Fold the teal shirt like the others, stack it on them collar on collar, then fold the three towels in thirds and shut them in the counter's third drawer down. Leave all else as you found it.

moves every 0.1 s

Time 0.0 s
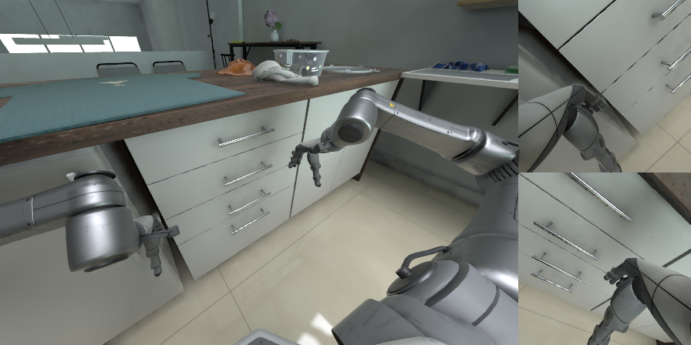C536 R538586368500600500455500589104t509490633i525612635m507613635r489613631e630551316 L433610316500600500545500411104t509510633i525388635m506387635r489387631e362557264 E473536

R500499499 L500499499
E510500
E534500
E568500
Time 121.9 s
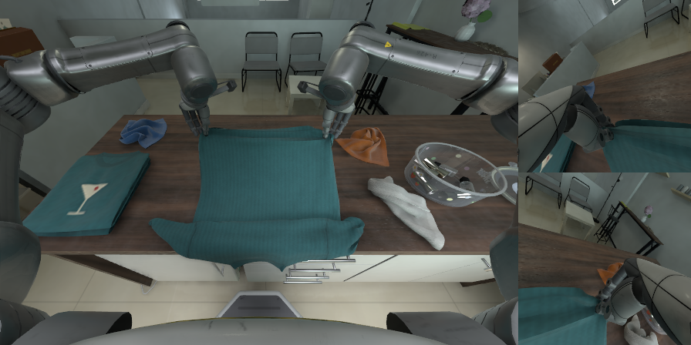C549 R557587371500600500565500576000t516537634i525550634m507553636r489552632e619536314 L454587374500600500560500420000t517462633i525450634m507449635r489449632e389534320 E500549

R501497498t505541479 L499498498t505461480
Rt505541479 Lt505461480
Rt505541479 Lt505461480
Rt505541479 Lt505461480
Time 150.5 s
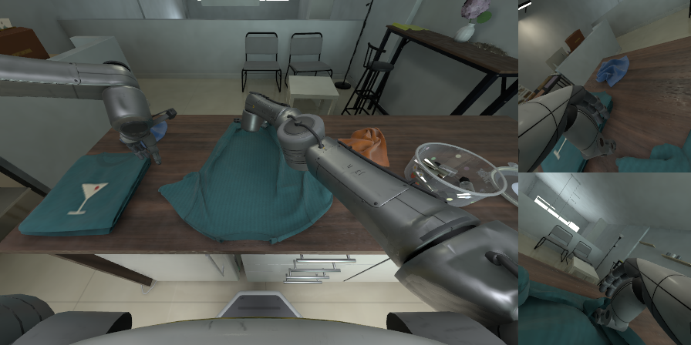C549 R511624448523585547537447576032t515528633i525576635m506576635r489577631e526564330 L413600357500600500578500438040t514478634i525422635m506422635r489421631e369514294 E500549

R502496492499500501500t496479502i500502500m500502500r500503500
R504489488497500502500
R506486486496500502500t497482501m500502500r500502500
R507484486496500502500
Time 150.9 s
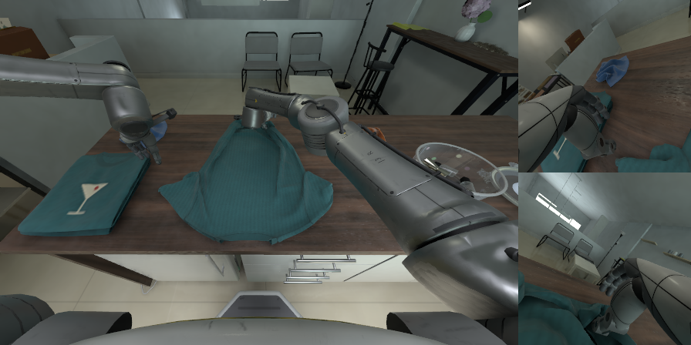C549 R512621444521587544539451578053t512509635i525578635m507578635r489579631e537557334 L413600357500600500578500438040t514478634i525422635m506422635r489421631e368514293 E500549

R514479481495500502500t500497500
R523475476494501503500t502509500
R530474474494501503500t502514500
R531475474493501503500t502513499
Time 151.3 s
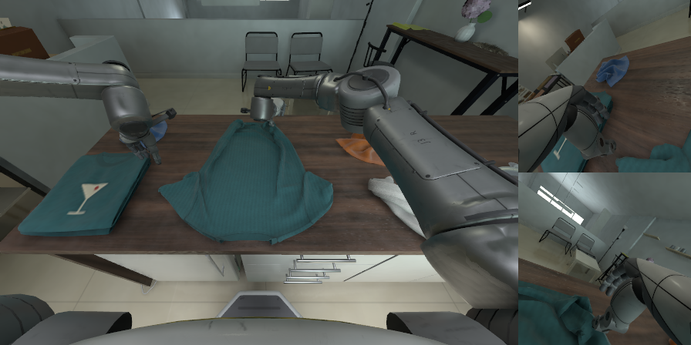C549 R521611435518591538541458581044t513518635i525578635m506578635r489579631e556543337 L413600356500600500578500438040t514478634i525422635m506422635r489421631e368514293 E500549

R529475474493502503500
R528476474493502503500
R528475474493502503500
R530476473493502504500
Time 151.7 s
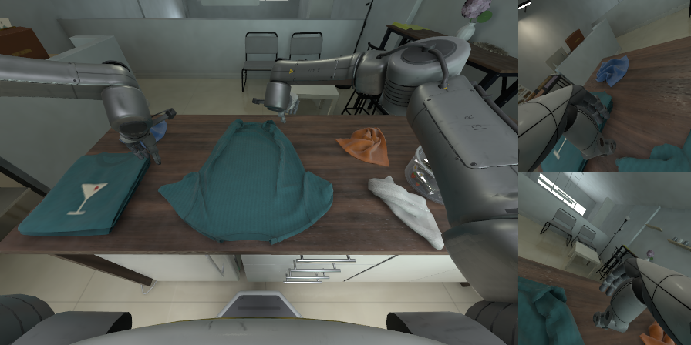C549 R531603425515594530544466583040t514523634i525578635m506578635r489579631e574532334 L413600357500600500578500438040t514478634i525422635m506422635r489421631e368514293 E500549

R530475474493501504500
R529478473493502503500
R526487468494504503500
R522497462494506503500
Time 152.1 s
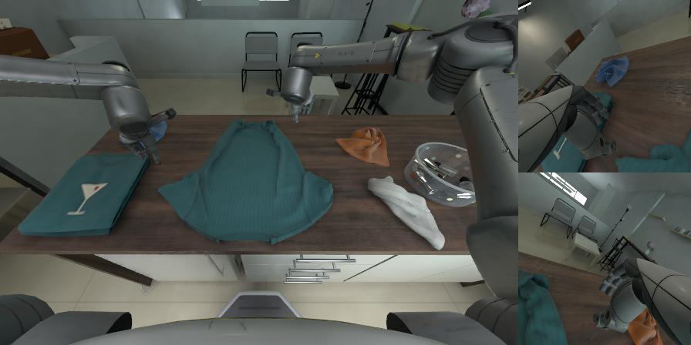C549 R543596411511597521549476584040t514523634i525578635m506578635r489579631e589523329 L412600357500600500578500438040t514478634i525422635m506422635r489421631e368514293 E500549

R520503459495508503500
R520504459495508503500
R520504459495508503500
R520504458495508503500
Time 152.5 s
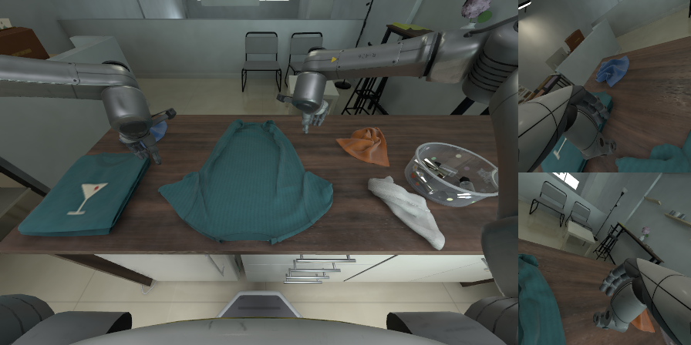C549 R550598394508599514559484579040t514523634i525578635m506578635r489579631e599521324 L412600357500600500578500438040t514478634i525422635m506422635r489421631e368514293 E500549

R520504458495508503500
R520504459495508503500
R520504459495508503500
R521504459495508503500
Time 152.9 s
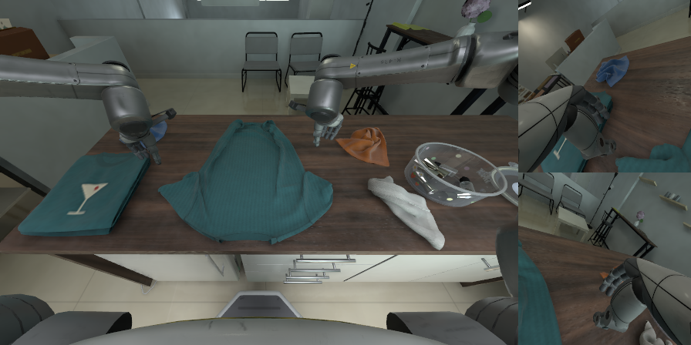C549 R557600379505600508567490573040t514523634i525578635m506578635r489579631e609520318 L412600357500600500578500438040t514478634i525422635m506422635r489421631e368514293 E500549

R521504459496509503500
R520505458496509503500
R520505458495508503500
R519504461495507503500
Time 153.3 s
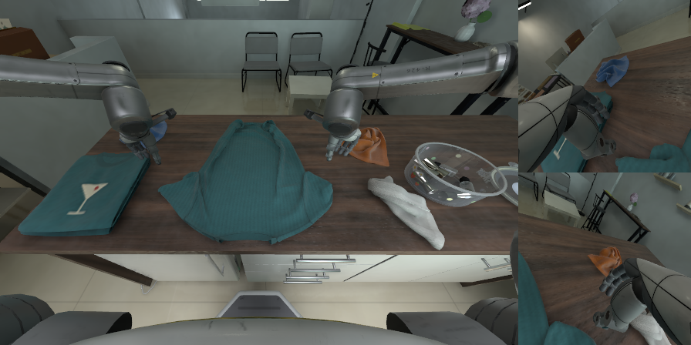C549 R566602360501600502577498564040t514523634i525578635m506579635r489579631e618520311 L412600357500600500578500438040t514478634i525422635m506422635r489421631e368514293 E500549

R512502475
R505500490
R501499498499501500500
hold
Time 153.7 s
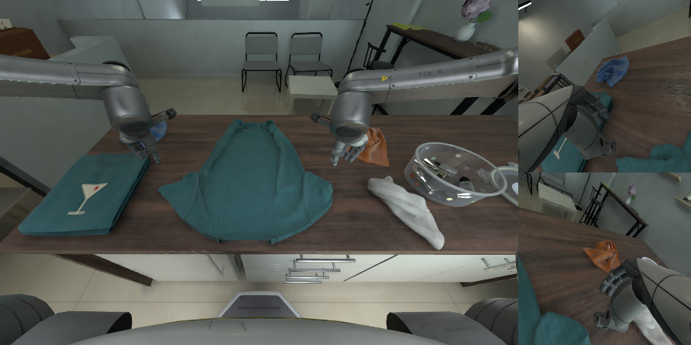C549 R568603356499600500578500562040t514523634i525578635m506578635r489579631e622520308 L412600357500600500578500438040t514478634i525422635m506422635r489421631e368514294 E500549

R502499499 L500501498
R516496499 L501509492500496500500
R530494499 L502519486500492500500e507504512
R538493499 L503523482500490500500e509508515
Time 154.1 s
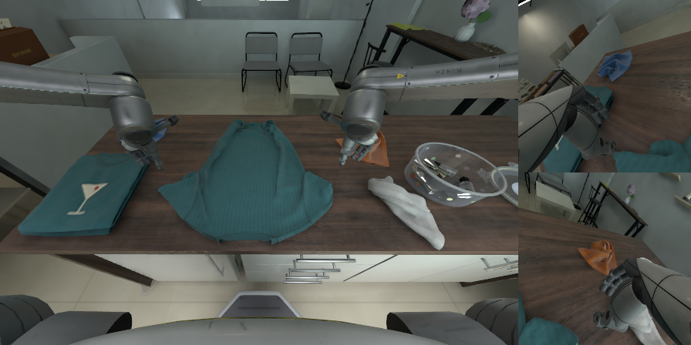C549 R576601356500600500579500562040t514523634i525578635m506578635r489579631e626519303 L413606353500600500583500444040t514478634i525422635m506422635r489421631e369515295 E500549

R539492499 L504524482500490501500
R538492500 L503525482500490500500
R537492500500500499500 L502525483500490500500
R538492500 L501525483500490500500
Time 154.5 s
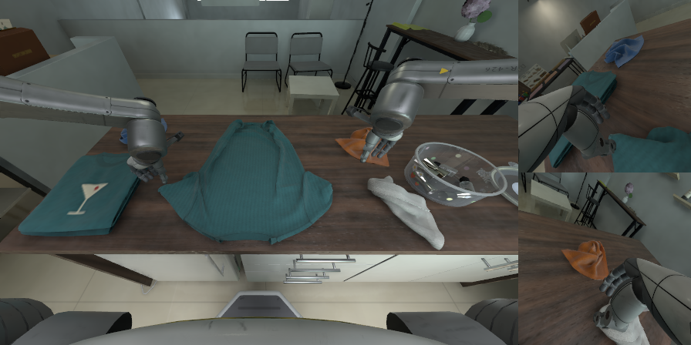C549 R590598356500600500578500562040t514523634i525578635m506579635r489579631e635518290 L413615347500600500589500455040t514478634i525422635m506422635r489421631e371520301 E500549

R535492500 L502524484500491500500
R522495499500501500500 L501520489500494500500
L500517495
R500499500 L499516499
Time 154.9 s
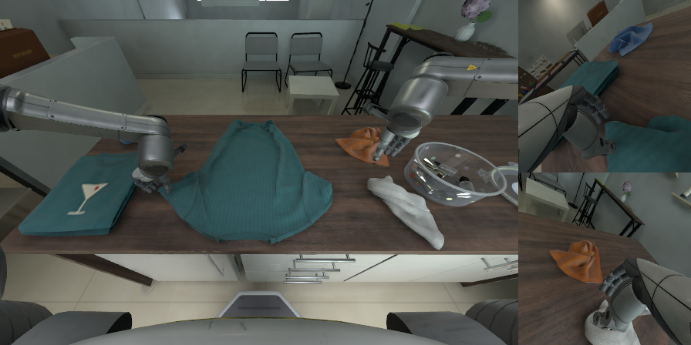C549 R600597357500600499579501561040t514523634i525578635m506579635r489579631e639518283 L414625343500600500593500464040t514478634i525422635m506422635r489421631e372526305 E500549

L499515500
L500509499
R500499498
hold
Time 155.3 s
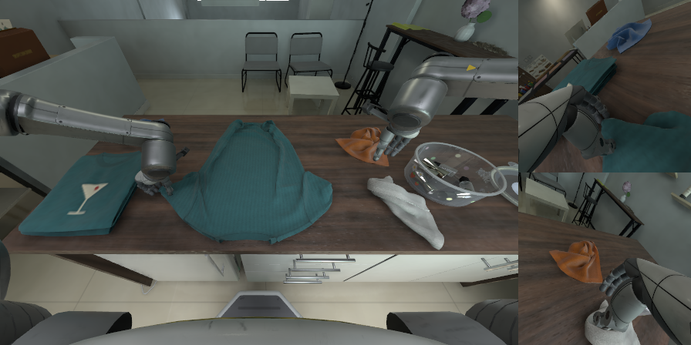C549 R600597357500600500579500561040t514523634i525578635m506579635r489579631e639518283 L414628343500600500593500463039t514477634i525422635m506422635r489421631e373528307 E500549

hold
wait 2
R498499500
hold
hold
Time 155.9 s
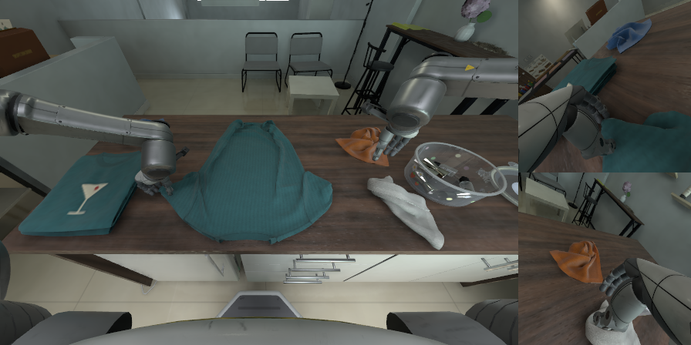C549 R600597357500600500579500561040t514523634i525578635m506579635r489579631e639518284 L414628343500600500593500463039t514477634i525422635m506422635r489421631e373528307 E500549

hold
Lt500498500i500503500m500503500r500503500
Lt501496500i500505500m500504500r500505500
hold
Lt501496500i500505500m500504500r500505500
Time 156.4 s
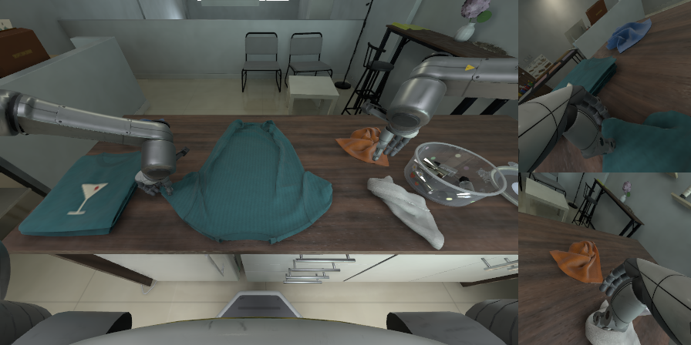C549 R599597357500600500579500561040t514523634i525578635m506579635r489579631e639518284 L414628343501600500593499463033t514475634i525426635m506426635r489426631e373528307 E500549

Lt501496500i500505500m500504500r500505500
Lt501495500i500505500m500504500
Li500505500m500504500r500505500
Lt501494500i500505500m500504500r500505500
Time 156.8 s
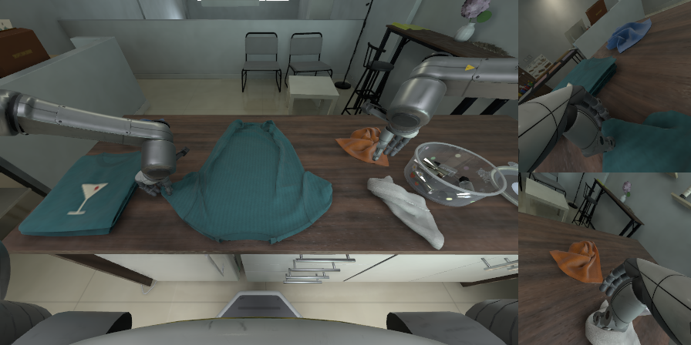C549 R600597357500600500579500561040t514523634i525578635m506579635r489579631e639518284 L414628343501600500593499463025t515473634i525433635m506431635r489432631e373528307 E500549

Lt501494500i500505500m500504500r500505500
Lt501494500i500505500m500504500r500505500
Lt501494500i500505500m500504500r500505500
Lt501493500i500505500m500504501r500505500
